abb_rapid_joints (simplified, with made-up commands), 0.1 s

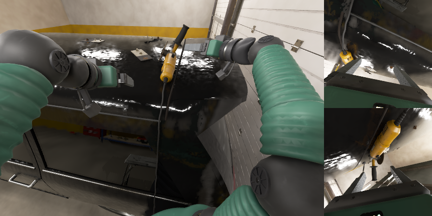R joints 9 -4 -37 82 63 51 -50, 526 -437 1835, 98 0 -19, 6 96 26, 85. L joints -8 0 24 71 -2 54 5, 521 -76 1769, 71 -40 -58, 47 88 -3, 110. Torso joints 981. Base. Head -29 40. Camera 107 -42 1977, 67 -37 -65, -48 -88 0
T_ROB_R: MoveAbsJ [8.5,-4.0,-37.1,81.9,62.9,50.7,-49.8], v10, fine, tool0;
T_ROB_R: g_MoveTo 84.7;
T_ROB_L: MoveAbsJ [-8.0,0.4,23.5,71.3,-2.2,53.7,4.8], v10, fine, tool0;
T_ROB_L: g_MoveTo 110.0;
Set_torso [980.6];
Set_base [0.0,0.0,0.0];
Set_head [-28.6,40.2];

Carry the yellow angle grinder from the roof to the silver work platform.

T_ROB_R: MoveAbsJ [8.6,1.7,-39.4,83.3,84.1,49.3,-63.1], v300, fine, tool0;
T_ROB_L: MoveAbsJ [-11.9,3.6,26.4,71.5,-8.6,43.3,9.0], v300, fine, tool0;
Set_base [0.3,0.1,0.0];
